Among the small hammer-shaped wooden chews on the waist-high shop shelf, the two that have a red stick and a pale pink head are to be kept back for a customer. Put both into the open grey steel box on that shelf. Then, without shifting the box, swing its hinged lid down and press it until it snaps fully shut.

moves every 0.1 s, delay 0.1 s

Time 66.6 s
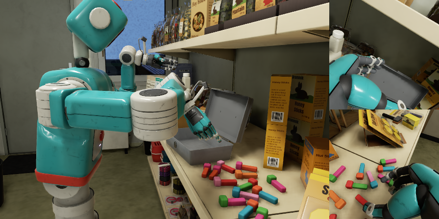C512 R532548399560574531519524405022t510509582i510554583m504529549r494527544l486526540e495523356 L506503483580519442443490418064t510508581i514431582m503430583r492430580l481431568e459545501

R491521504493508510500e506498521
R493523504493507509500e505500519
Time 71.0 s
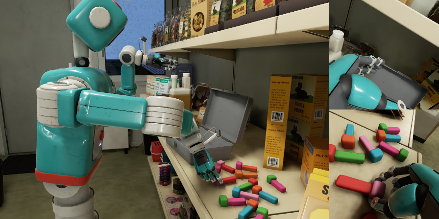C512 R537580403549586513501514401009t511518582i514544583m504529543r494527538l486526535e499529373 L506503483580519442443490418064t510508581i514431582m503430583r492430580l481431568e459545501

R499489500t506519493i499482493m500501499r499501499
R499479501500499500500
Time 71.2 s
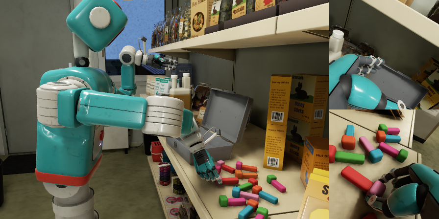C512 R537579403549586513501514401009t515517582i514544583m504529542r494527538l486526534e499529373 L506503483580519442443490418064t510508581i514431582m503430583r492430580l481431568e459545501

R499470504500495499500t500519493
R500466507500491499500
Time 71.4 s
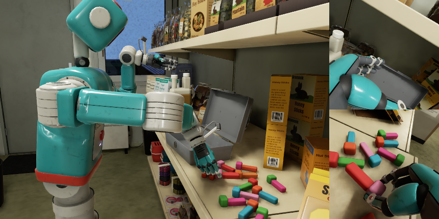C512 R537572404549586514504514401008t518518582i511544583m504530542r493528537l486527534e499524372 L506503483580519442443490418064t510508581i514431582m503430583r492430580l481431568e459545500

R501476512501487500500t497518494i502483494r500501500l500501500
R502489517501484500500
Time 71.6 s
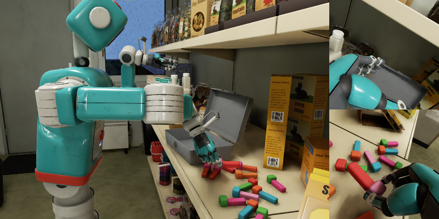C512 R537567405548586518510514402008t517518582i511544583m504530542r493528537l486527534e499522372 L506503483580519442443490418064t510508581i514431582m503430583r492430580l481431568e459545500

R502498521501481499500t496517494i501482493
R501501524501481499500
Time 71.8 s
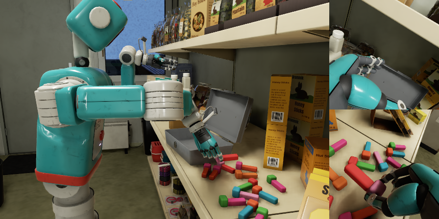C512 R538566411545585526527515405009t515518582i510545583m504530542r493529537l486528534e499520373 L506503483580519442443490418064t510508581i514431582m503430583r492430580l481431568e459545500

R498499528500481500500
R496495533500481500500
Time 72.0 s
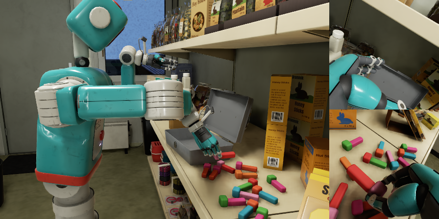C512 R538566416542585531537515408009t514518582i509545583m504530542r493529537l486528534e499521374 L506503483580519442443490418064t510508581i514431582m503430583r492430580l481431568e459545500

R494491538500481499500
R493488541500480499500
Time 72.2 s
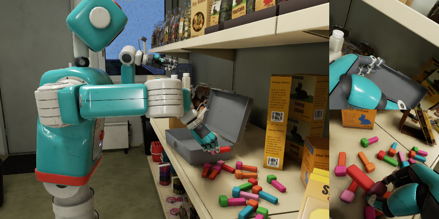C512 R537565424537585536549515414009t514518582i509545583m504530542r493529537l486528534e499520377 L506503483580519442443490418064t510508581i514431582m503430583r492430580l481431568e459545501

R491488544500480500500t497517494e497503524
R490492545500481500500e496515527
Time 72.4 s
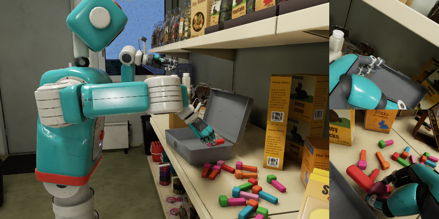C512 R535562433532585541562514423009t514518582i509545583m504530542r493529537l486528534e499519382 L506503483580519442443490418064t510508581i514431582m503430583r492430580l481431568e459545501

R491508540499484500500e494527528
R492524532499487500500e491533524
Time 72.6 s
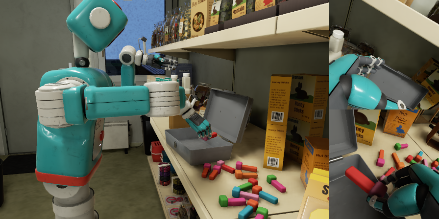C512 R533561443526586545572514432009t512518582i510545583m504530542r493529537l486528534e498522388 L506503483580519442443490418064t510508581i514431582m503430583r492430580l481431568e459545501

R494531521500491500500e491529518
R497531510501495500500
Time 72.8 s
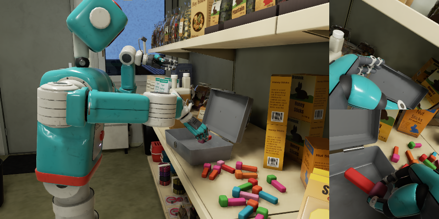C512 R532568450521586546577514438009t511518582i510545583m504530542r493529537l486528534e496529393 L506503483580519442443490418064t510508581i514431582m503430583r492430580l481431568e459545501

R498526502
R498520500e494517505
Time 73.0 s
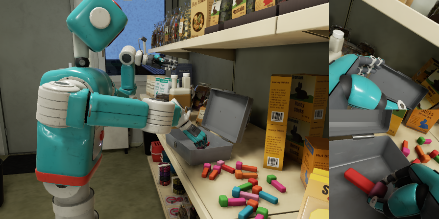C512 R532576452520586547579514441009t511518582i510545583m504530542r493529537l486528534e495535396 L506503483580519442443490418064t510508581i514431582m503430583r492430580l481431568e459544501

R499510499e495513503
R499503498
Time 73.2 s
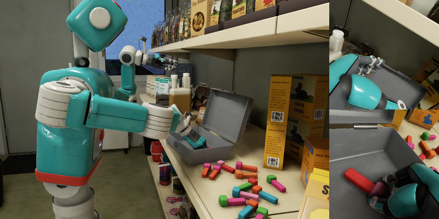C512 R532578452520586547579514440009t511518582i510545583m504530542r493529537l486528534e494537396 L506503483580519442443490418064t510508581i514431582m503430583r492430580l481431568e459544501

hold
hold
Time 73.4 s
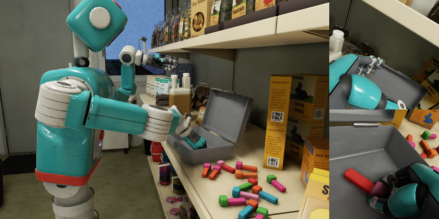C512 R532579452520586547579514440009t511518582i510545583m504530542r493529537l486528534e493538396 L506503483580519442443490418064t510508581i514431582m503430583r492430580l481431568e459545501

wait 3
R498499498
hold
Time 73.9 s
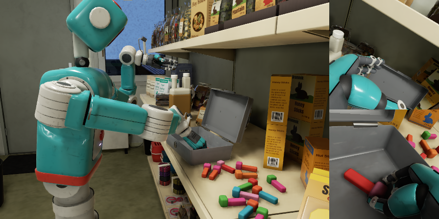C512 R532579452520586547579514440009t511518582i510545583m504530542r493529537l486528534e493538396 L506503483580519442443490418064t510508581i514431582m503430583r492430580l481431568e459545501

hold
Rt499517494
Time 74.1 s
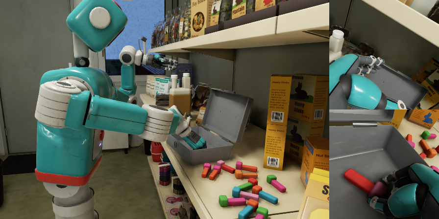C512 R532579452520586547579514440009t511518582i510545583m504530542r493529537l486528534e494538396 L506503483580519442443490418064t510508581i514431582m503430583r492430580l481431568e459545501

hold
Rt500509497i502490497
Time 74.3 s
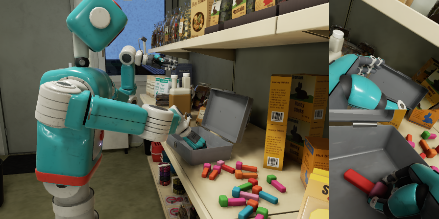C512 R532579452520586547579514440009t510518582i510545583m504530542r493529537l486528534e494538396 L506503483580519442443490418064t510508581i514431582m503430583r492430580l481431568e459545501

Rt501500500i500499500
Rt502498500i500502500
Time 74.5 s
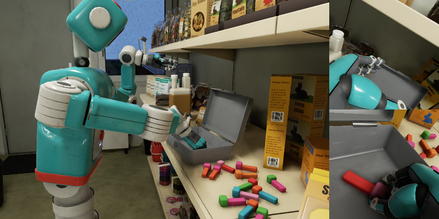C512 R532579452520586547579514440010t509517582i510545583m504530542r493529537l486528534e494538396 L506503483580519442443490418064t510508581i514431582m503430583r492430580l481431568e459545501

Rt502496500i500504500
Rt501494500i500506500m500499502r500500501l500500501
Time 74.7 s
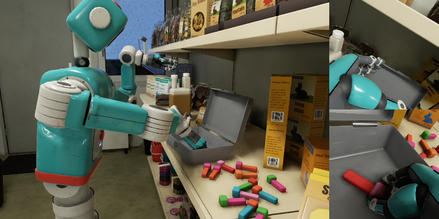C512 R532579452520586547579514440012t510516582i510546583m504530542r493529537l486528534e494538396 L506503483580519442443490418064t510508581i514431582m503430583r492430580l481431568e459545501

Rt500495500m500499504r500499504l501498502
Rt499497500i500502500m500499505r500499502l500499502
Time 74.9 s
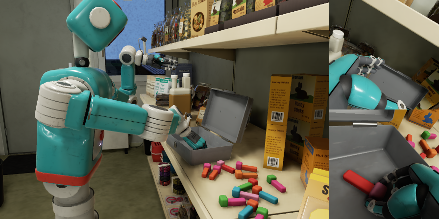C512 R532579452520586547579514440018t511511582i510551583m504529544r493528538l486527535e494538396 L506503483580519442443490418064t510508581i514431582m503430583r492430580l481431568e459545501

Rm500500504r500499504l500499503
R499494498t499500500m500500503r500499503
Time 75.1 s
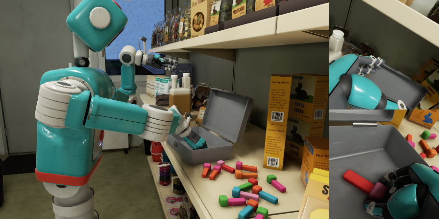C512 R532579452520586547579514440019t511511582i510551583m504529546r493528540l486527536e494538396 L506503483580519442443490418064t510508581i514431582m503430583r492430580l481431568e459545501

R499484498m500500502l500499503
R499474499499497499500t500499500i500502500
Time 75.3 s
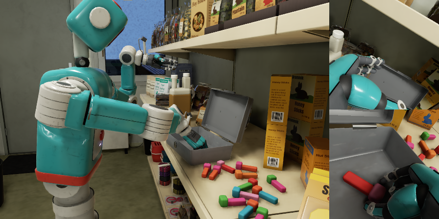C512 R532576451520586547579514440019t510510582i510551583m504529548r493527542l485526538e494537395 L506503483580519442443490418064t510508581i514431582m503430583r492430580l481431568e459545501

R499467499499494499500m500500501r500500501
R499469498499491498500
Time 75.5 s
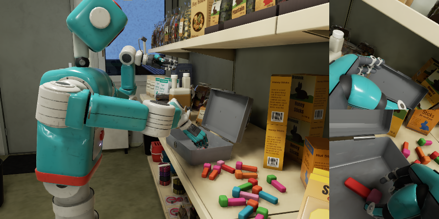C512 R532571452519586547581513443020t510510582i510552583m504529548r493527543l485526539e495535395 L506503483580519442443490418064t510508581i514431582m503430583r492430580l481431568e459545501

R499479497498486497500t500499500
R499490496497483497500
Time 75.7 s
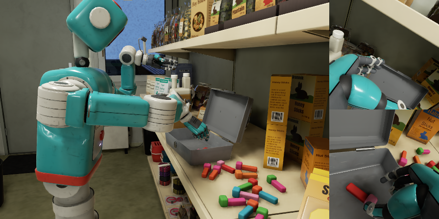C512 R532565451517586548585511449021t510510582i510553583m504529549r493527543l485525539e496531393 L506503483580519442443490418064t510508581i514431582m503430583r492430580l481431568e459545501

R500499496498483497500
R501503494498483497500
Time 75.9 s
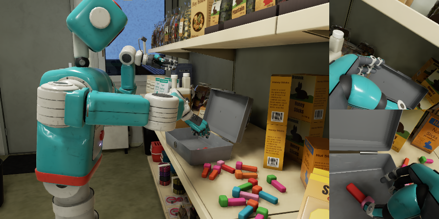C512 R532563451513587548591508460021t510509582i510553583m504529549r493527543l485525539e497530390 L506503483580519442443490418064t510508581i514431582m503430583r492430580l481431568e459545501

R502503491498483497500
R505500486498483497500
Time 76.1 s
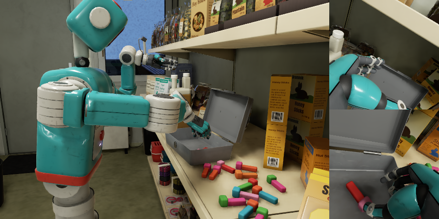C512 R532564449508588547596506472021t510509582i510553583m504529549r493527543l485525539e498530387 L506503483579519442443490418064t510508581i514431582m503430583r492430580l481431568e459545501

R508498480498483497500
R511495474498482497500
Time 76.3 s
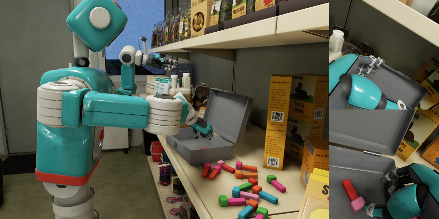C512 R534564446504588547599503485021t510509582i510553583m504529549r493527543l485525539e499530382 L506503483579519442443490418064t510508581i514431582m503430583r492430580l481431568e459545501

R512493470498482497500
R512492469499483496500
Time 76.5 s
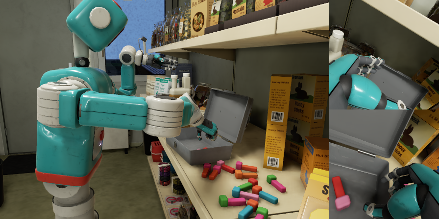C512 R537563439499589545600500502021t510509582i510553583m504529549r493527543l485525539e499528372 L506503483579519442443490418064t510508581i514431582m503430583r492430580l481431568e459545501

R511492469499483496500
R508492470499483496500
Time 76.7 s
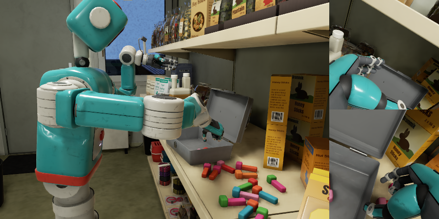C512 R539562434497589545599498511021t510509582i510553583m504529549r493527543l485525539e499527369 L506503483579519442443490418064t510508581i514431582m503430583r492430580l481431568e459545501

R506493471499483496500
R505495474499483496500
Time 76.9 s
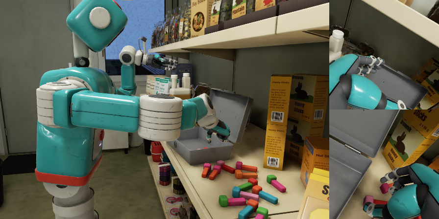C512 R541560428494590544597495524021t510509582i510553583m504529549r493527543l485525539e498526363 L506503483579519442443490418064t510508581i514431582m503430583r492430580l481431568e459545501

R504499479499485497500
R503506487499488497500
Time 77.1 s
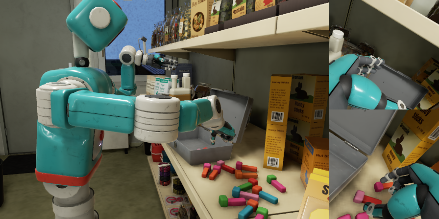C512 R542560422491590542593493535021t510509582i510553583m504529549r493527543l485525539e496526358 L506503483579519442443490418064t510508581i514431582m503430583r492430580l481431568e459545501

R503513497499492498500
R501513502499496498500
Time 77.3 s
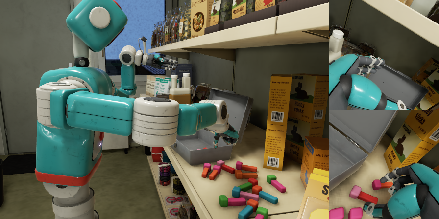C512 R543561420489591541590491542021t510509582i510553583m504529549r493527543l485525539e496527357 L506503483580519442443490418064t510508581i514431582m503430583r492430580l481431568e459545500

R499507501
hold
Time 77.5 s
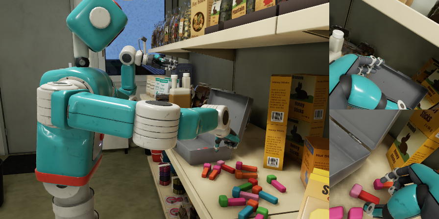C512 R544564421489591540589491544021t510509582i510553583m504529549r493527543l485525539e496528358 L506503483579519442443490418064t510508581i514431582m503430583r492430580l481431568e459545500

hold
hold
hold
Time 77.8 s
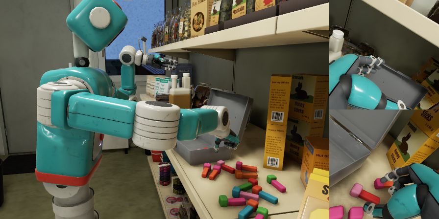C512 R544564421489591540589491544021t510509582i510553583m504529549r493527543l485525539e496529358 L506503483580519442443490418064t510508581i514431582m503430583r492430580l481431568e459545501

hold
R498499500
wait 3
R499506506500499501500
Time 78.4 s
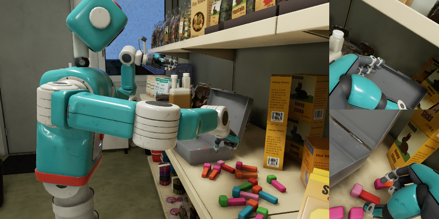C512 R544564421489591540589491544021t510509582i510553583m504529549r493527543l485525539e496529358 L506503483580519442443490418064t510508581i514431582m503430583r492430580l481431568e459545501

R501514511499499502500
R501519513499499502500
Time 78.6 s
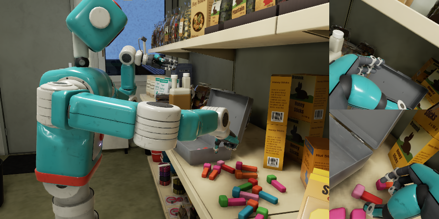C512 R544566423488591540589492545021t510509582i510553583m504529549r493527543l485525539e496529359 L506503483580519442443490418064t510508581i514431582m503430583r492430580l481431568e459545501

R500520513499499502500
R500519510
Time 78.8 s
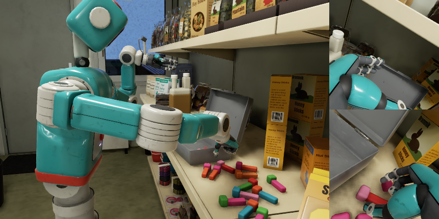C512 R544571426486591539589494546021t510509582i510553583m504529549r493527543l485525539e497531363 L506503483580519442443490418064t510508581i514431582m503430583r492430580l481431568e459545500

R499518507500500501500t500501500i500499500l501500500
R498516504t500507499i500493499
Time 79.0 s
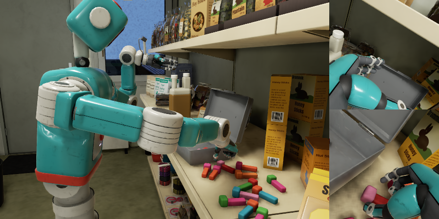C512 R545575428485591538588495546021t510509582i510553583m504529549r493527543l485525539e497534367 L506503483580519442443490418064t510508581i514431582m503430583r492430580l481431568e459545501

R498512502t500501500i500499500
R498506501t500501500i500499500
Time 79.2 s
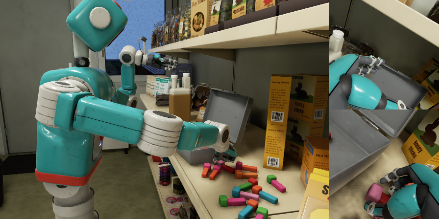C512 R545579429485591538589495546016t510513582i510549583m504529549r493527543l486526539e497537370 L506503483580519442443490418064t510508581i514431582m503430583r492430580l481431568e459545501

Rt500498500i500502500
Rt500499500
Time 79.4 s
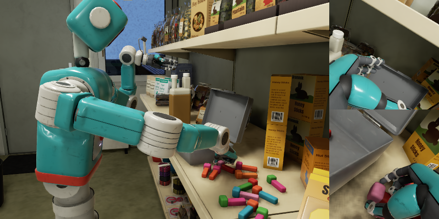C512 R545580429485591538589495546017t510512582i510550583m504529549r493527543l486526539e497537370 L506503483580519442443490418064t510508581i514431582m503430583r492430580l481431568e459545501

Rt500505500i500495500
Rt500505500i500495500
Ri500495500
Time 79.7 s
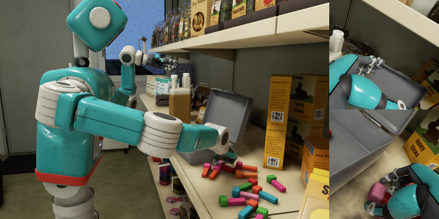C512 R545580429485591538589495546015t510513582i510548583m504529549r493527543l486526539e497537370 L506503483580519442443490418064t510508581i514431582m503430583r492430580l481431568e459545501

Rt500504500i500495500
Rt500504500i500495500
